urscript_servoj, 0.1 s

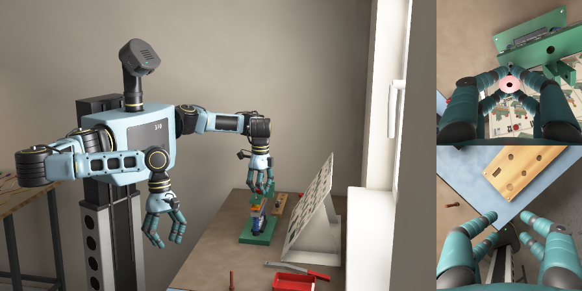R joints 103 69 -99 120 -94 87 -19, 443 -277 991, 16 -6 -99, -34 -94 1, 31, tips 19 -24 131, 19 24 131, -19 24 131, -19 -24 131. L joints 71 58 -66 118 -95 102 148, 421 222 976, 0 0 -100, -3 100 0, 2, tips 20 9 129, 19 -9 129, -19 -9 129, -19 9 129. Torso joints 693. Base. Camera 1299 -1157 1581, -59 77 -26, 80 60 -2
servoj([1.7977, 1.2045, -1.7305, 2.1028, -1.6424, 1.5228, -0.3255]) # right
rq_move(183) # right
set_thumb([0.019, -0.024, 0.131]) # right
set_index([0.019, 0.024, 0.131]) # right
set_middle([-0.019, 0.024, 0.131]) # right
set_ring([-0.019, -0.024, 0.131]) # right
servoj([1.2410, 1.0176, -1.1468, 2.0532, -1.6615, 1.7731, 2.5873]) # left
rq_move(251) # left
set_thumb([0.020, 0.009, 0.129]) # left
set_index([0.019, -0.009, 0.129]) # left
set_middle([-0.019, -0.009, 0.129]) # left
set_ring([-0.019, 0.009, 0.129]) # left
set_torso([0.693])
set_base([0.000, 0.000, 0.0000])

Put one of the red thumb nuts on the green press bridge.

rq_move(182) # right
rq_move(255) # left
set_thumb([0.019, 0.008, 0.129]) # left
set_index([0.019, -0.007, 0.128]) # left
set_middle([-0.019, -0.007, 0.128]) # left
set_ring([-0.019, 0.007, 0.128]) # left
